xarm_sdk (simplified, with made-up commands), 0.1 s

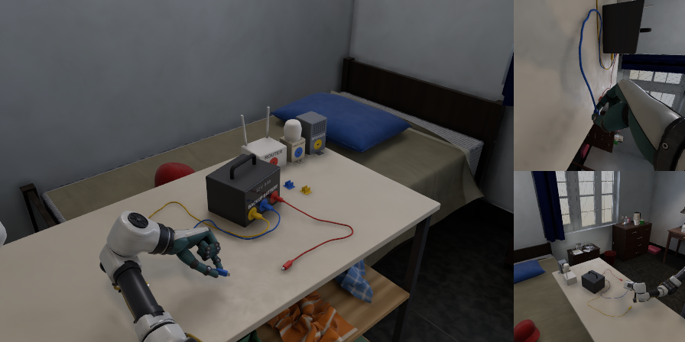R 485 -463 53, -64 -36 -68, 50 -87 -1, 0, tips 15 37 124, 16 59 124, 7 45 64, -10 42 57, -22 41 52. Base. Camera -178 -53 767, 67 -54 -51, -63 -78 -1
arm.set_servo_cartesian([484.6, -462.6, 53.2, -179.5, 46.9, 30.2])
arm.set_gripper_position(0)
arm.move_thumb(15.3, 36.9, 123.7)
arm.move_index(15.8, 58.7, 124.4)
arm.move_middle(6.5, 44.6, 63.8)
arm.move_ring(-9.8, 41.6, 56.9)
arm.move_little(-21.9, 41.4, 51.6)
base.move(0.0, 0.0, 0.0)

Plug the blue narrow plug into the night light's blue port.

arm.set_servo_cartesian([484.3, -463.3, 52.9, -179.5, 46.9, 30.2])
arm.move_thumb(15.4, 41.7, 122.4)
arm.move_index(16.1, 55.3, 123.0)
arm.move_middle(6.5, 44.6, 63.6)
arm.move_ring(-10.0, 41.0, 57.4)
arm.move_little(-21.4, 41.0, 51.5)
base.move(-8.5, -14.6, 0.9)
